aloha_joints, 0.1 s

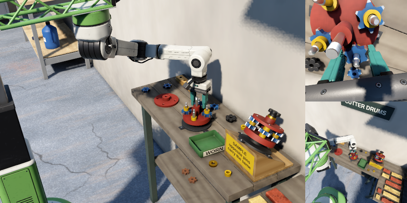R joints -46 64 90 101 -64 -95 -83, 759 -72 79, 0 0 -100, -49 87 0, 48. Torso joints 513. Base. Camera -23 -1310 990, 34 78 -52, 90 -44 -7
[-0.796, 1.113, 1.563, 1.760, -1.118, -1.660, -1.454, 0.51, 0.513, 0.000, 0.000, 0.000]

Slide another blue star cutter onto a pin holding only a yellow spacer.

[-0.795, 1.114, 1.562, 1.761, -1.119, -1.661, -1.454, 0.63, 0.513, 0.000, 0.000, 0.000]
